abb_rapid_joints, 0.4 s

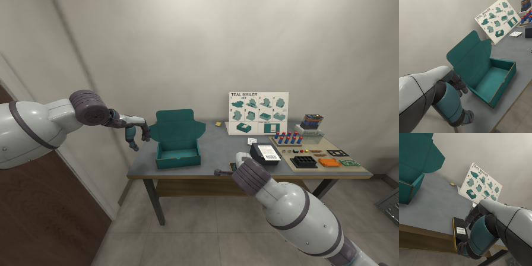R joints 55 37 -37 132 0 -101 61, 651 -185 51, 23 -8 -97, 91 -32 25, 46, tips 21 25 153, 29 90 154, 6 93 154. L joints 103 66 -68 117 66 -65 35, 720 269 176, 2 -2 -100, -95 30 -2, 50, tips 21 -23 153, 30 -93 155, 6 -93 155. Torso joints 391. Base. Head 0 34. Camera 239 0 559, 82 0 -57, 0 -100 0
T_ROB_R: MoveAbsJ [54.6,36.8,-37.2,132.4,-0.1,-100.9,61.1], vmax, fine, tool0;
T_ROB_R: g_MoveTo 45.9;
T_ROB_R: Set_thumb [21.5,25.1,153.1];
T_ROB_R: Set_index [29.4,90.0,154.4];
T_ROB_R: Set_middle [5.9,92.6,154.1];
T_ROB_L: MoveAbsJ [102.9,66.1,-68.3,116.8,65.8,-65.2,35.1], vmax, fine, tool0;
T_ROB_L: g_MoveTo 49.9;
T_ROB_L: Set_thumb [21.5,-22.8,153.4];
T_ROB_L: Set_index [29.8,-93.0,154.6];
T_ROB_L: Set_middle [5.8,-93.3,154.6];
Set_torso [390.8];
Set_base [0.0,0.0,0.0];
Set_head [-0.1,34.4];

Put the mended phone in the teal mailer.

T_ROB_R: MoveAbsJ [51.6,37.4,-41.7,134.5,-12.5,-98.9,64.8], vmax, fine, tool0;
T_ROB_R: g_MoveTo 47.6;
T_ROB_R: Set_thumb [21.5,23.8,153.5];
T_ROB_R: Set_index [30.4,92.1,154.6];
T_ROB_R: Set_middle [5.8,92.1,154.3];
T_ROB_L: g_MoveTo 49.8;
T_ROB_L: Set_thumb [21.4,-22.2,153.2];
T_ROB_L: Set_index [29.8,-93.1,154.6];
T_ROB_L: Set_middle [6.2,-93.2,154.3];
Set_base [0.0,0.1,0.0];
Set_head [-0.2,34.5];
